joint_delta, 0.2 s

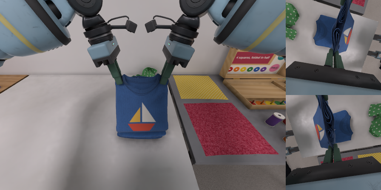R joints 141 24 -81 83 111 -95 -27, 549 -67 985, -3 25 -97, 100 1 -3, 5. L joints 139 25 -78 83 109 -98 -27, 550 78 985, -4 -24 -97, -100 0 4, 6. Torso joints 268. Base. Head 0 40. Camera 240 0 1178, 77 0 -64, 0 -100 0

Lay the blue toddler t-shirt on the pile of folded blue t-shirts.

R484476496436505483467498 L486476495438503485466497 B500500500 E500500
